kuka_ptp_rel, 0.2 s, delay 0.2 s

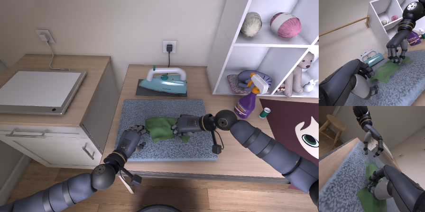R joints 26 42 -47 105 75 -48 -51, 465 -88 779, 21 20 -96, 14 96 23, 0, tips 17 44 121, 24 56 125, 6 56 124, -10 43 56, -22 41 51. L joints 6 44 -58 122 -44 -37 87, 431 61 800, 51 -38 -77, -75 23 -61, 29, tips 15 -25 124, 21 -69 125, 4 -69 125, -13 -70 121, -28 -72 109. Torso joints 671. Base. Head 0 50. Camera 127 0 1377, 64 0 -77, 0 -100 0

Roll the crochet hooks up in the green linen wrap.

R: PTP_REL {A1 0.21, A2 0.14, A3 0.11, A4 0.44, A5 -0.08, A6 -0.29, A7 0.51}
